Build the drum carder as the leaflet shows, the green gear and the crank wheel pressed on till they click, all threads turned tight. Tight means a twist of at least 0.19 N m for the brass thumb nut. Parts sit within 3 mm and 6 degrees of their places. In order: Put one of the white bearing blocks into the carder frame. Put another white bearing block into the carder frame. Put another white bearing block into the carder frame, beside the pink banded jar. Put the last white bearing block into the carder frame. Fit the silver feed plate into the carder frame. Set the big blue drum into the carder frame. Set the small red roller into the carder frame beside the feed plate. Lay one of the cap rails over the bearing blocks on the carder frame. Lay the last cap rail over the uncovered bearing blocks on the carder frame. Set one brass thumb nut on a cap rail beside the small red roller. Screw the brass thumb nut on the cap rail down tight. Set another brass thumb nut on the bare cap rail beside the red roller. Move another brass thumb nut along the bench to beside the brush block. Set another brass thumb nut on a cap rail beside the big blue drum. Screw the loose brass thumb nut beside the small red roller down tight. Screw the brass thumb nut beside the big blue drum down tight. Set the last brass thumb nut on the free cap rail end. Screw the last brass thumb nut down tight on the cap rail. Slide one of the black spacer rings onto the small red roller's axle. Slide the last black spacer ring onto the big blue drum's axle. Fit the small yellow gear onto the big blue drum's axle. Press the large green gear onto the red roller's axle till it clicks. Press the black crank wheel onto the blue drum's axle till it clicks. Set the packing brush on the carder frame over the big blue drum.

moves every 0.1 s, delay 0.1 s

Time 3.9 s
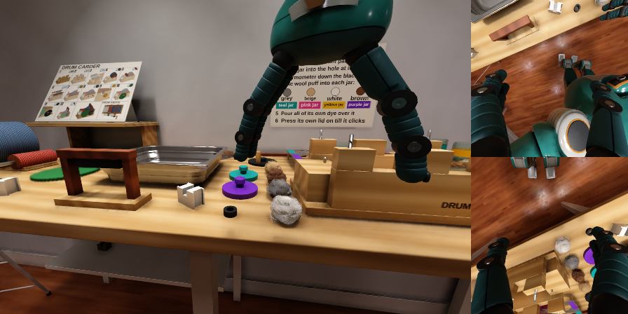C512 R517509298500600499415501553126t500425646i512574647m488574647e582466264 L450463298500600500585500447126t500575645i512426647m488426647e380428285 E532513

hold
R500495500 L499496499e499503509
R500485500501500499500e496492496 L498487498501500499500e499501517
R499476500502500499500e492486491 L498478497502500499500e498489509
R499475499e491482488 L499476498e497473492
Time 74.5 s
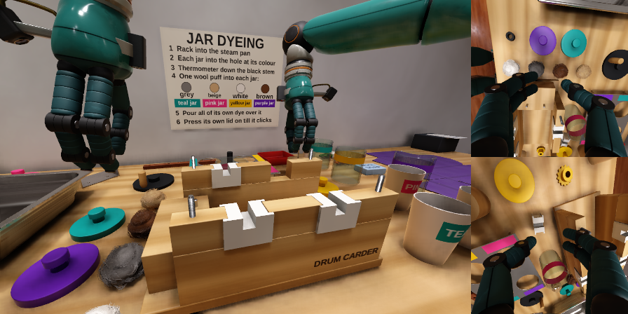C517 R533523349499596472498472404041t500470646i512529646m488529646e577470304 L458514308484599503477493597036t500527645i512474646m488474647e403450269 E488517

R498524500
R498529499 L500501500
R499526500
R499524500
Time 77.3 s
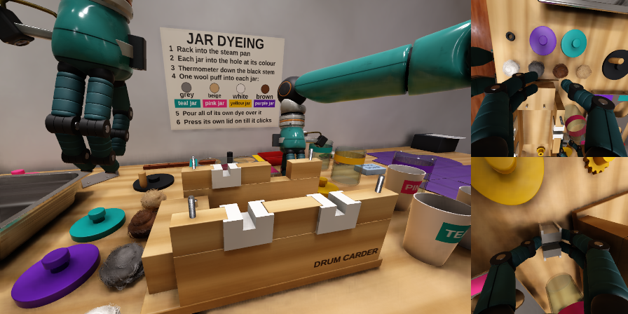C517 R533550349499596471498471404022t500481645i512519646m488520646e575483304 L458514308484599503477493597036t500527645i512474646m488474647e403450269 E488517

R500467500 Lt500517501i500482501m500483500
R500452500500499500500 Lt500525500i500475500m500476500
R500448498500498500500 Lt500527500i500472500m500472500
R496448495500497500500 Lt500524499i500475499m500475499
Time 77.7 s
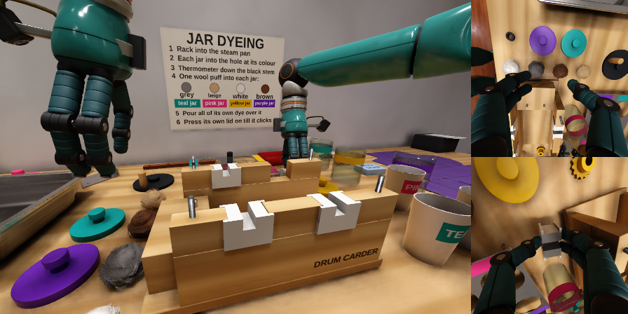C517 R532535349499596472499472404022t500481645i512519646m488520646e576475304 L458514308484599503477493597073t500546646i512455647m488456647e403450269 E488517

R494451491500496500500e501473501
R489458485500494500500e500472500 Li500492499m500492499
R485464479500492500500e500472498 Lt500503500
R478474472500491500500e499474497
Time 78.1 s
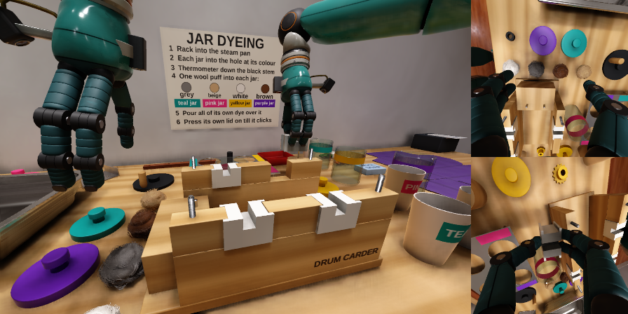C517 R529515344501596472506472404022t500481645i512519646m488520646e577463304 L458514308484599503477493597112t500565645i512435647m488436646e403450269 E488517

R475485467500491500500e499482498
R476502468499491500500e498496501
R479514473499493500500
R488519484499496500500
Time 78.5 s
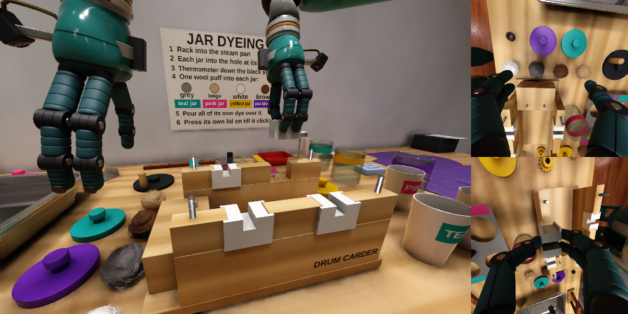C517 R519511331505596473518472406022t500481645i512519646m488520646e577460304 L458515308484599503477494597114t500566646i512435646m488435646e403451269 E488517

R495516495
R500511500
R500506500
hold
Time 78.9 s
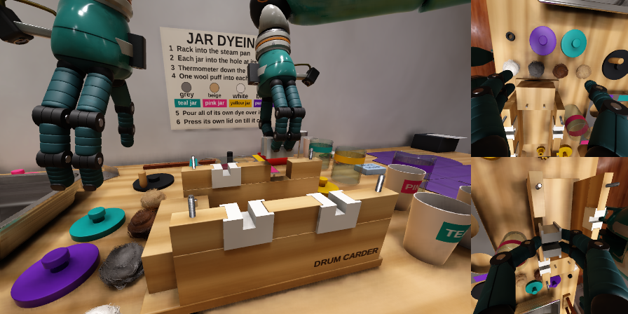C517 R517517328506596472520472406022t500481645i512519646m488519646e576463304 L458514308484599503477493597114t500566646i512435646m488435646e403450269 E488517

hold
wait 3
R503501502502500500500
R505502504503500501500
R506503505504500501500
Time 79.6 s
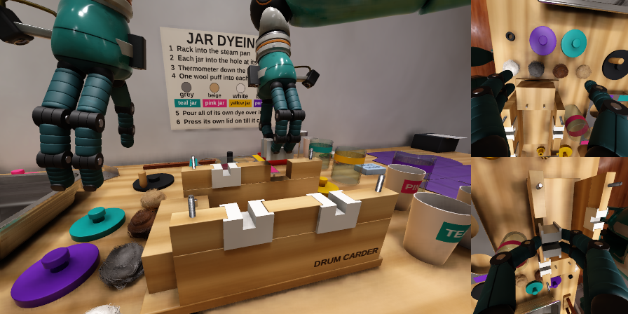C517 R517518329505596474520474406022t500481645i512519646m488519646e578463304 L458514308484599503477493597114t500566646i512435646m488435646e403450269 E488517

R505503504504500501500
R503502503
hold
hold
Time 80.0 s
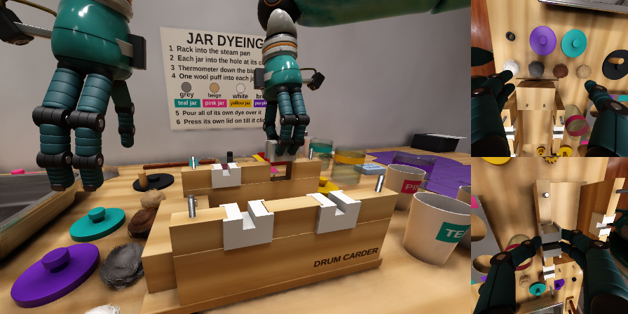C517 R519519331504597478521478405022t500481645i512519646m488520646e580463303 L458514308484599503477493597114t500566646i512435646m488435646e403450269 E488517

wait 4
R499501499
R498502499499500499500
hold
hold
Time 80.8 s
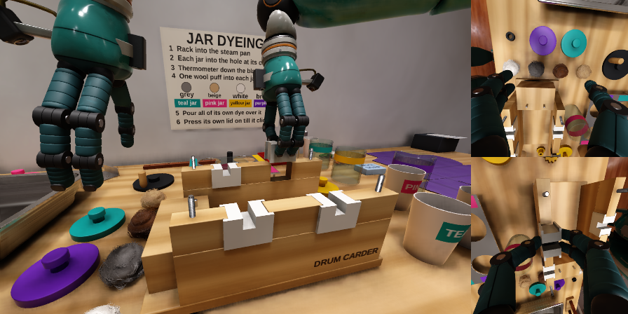C517 R519520330505597477521477405022t500481645i512519646m488520646e579463304 L458514308484599503477493597114t500566646i512435646m488435646e403450269 E488517

hold
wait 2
R501500501500500501500
hold
hold
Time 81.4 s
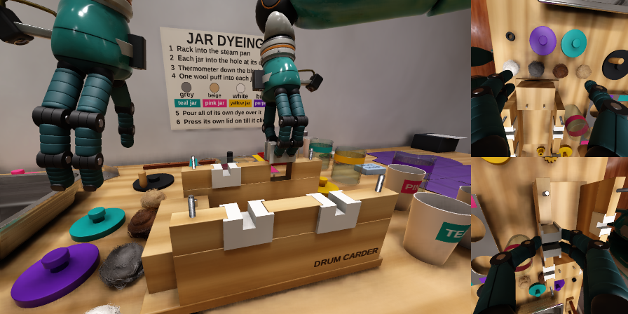C517 R519519331504597477521477405022t500481645i512519646m488520646e579463303 L458514308484599503477493597114t500566646i512435646m488435646e403450269 E488517

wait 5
R500501499
R500502499
R500503500
R500504500
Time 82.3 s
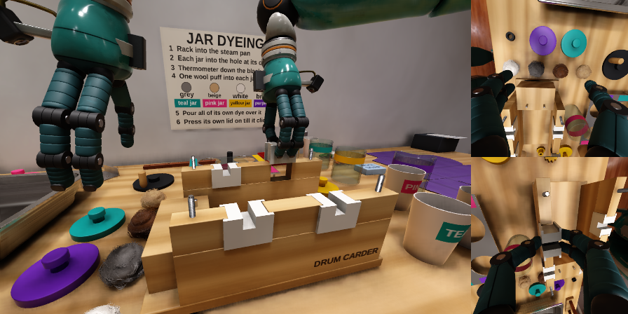C517 R519520330504597477521477405022t500481645i512519646m488520646e580464303 L458514308484599503477493597114t500566646i512435646m488435646e403450269 E488517

R500504500
R500503500
hold
hold
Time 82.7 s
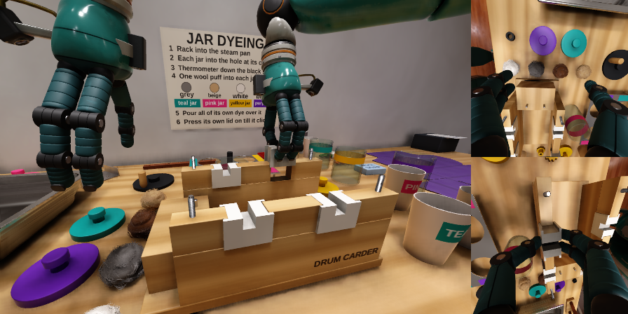C517 R519522330504597477521477405022t500481645i512519646m488519646e580464304 L458514308484599503477493597114t500566646i512435646m488435646e403450269 E488517

hold
R500506500
R500512500
R500515500
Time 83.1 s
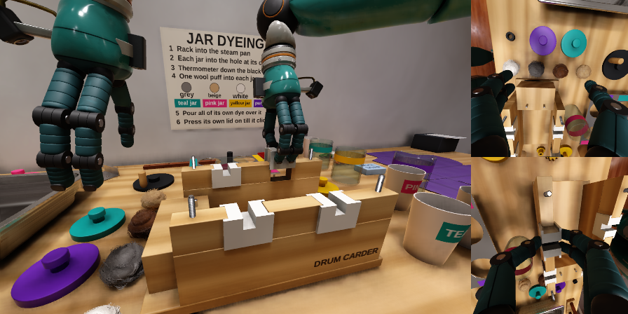C517 R519524330504597477521477405022t500481645i512519646m488519646e580466304 L458514308484599503477493597114t500566646i512435646m488435646e403450269 E488517

R500513500
R500510500
R500507500
hold
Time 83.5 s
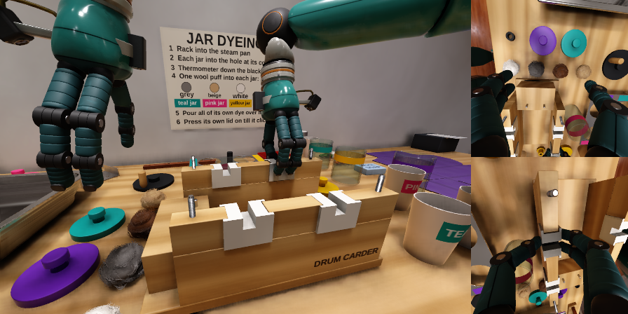C517 R519529330504597477521477405021t500481645i512519646m488520646e580468304 L458514308484599503477493597114t500566646i512435646m488435646e403450269 E488517

R500501500
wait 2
R500501500t500515494i500488496m500488496
Rt500499500i500499500m500499500
Rt500499500i500501500m500501500
R500499500t500498500i500503500m500503500e500496500
R500492501t500497500i500504500m500504500e499492500
R500481502t500495500i500505500m500505500
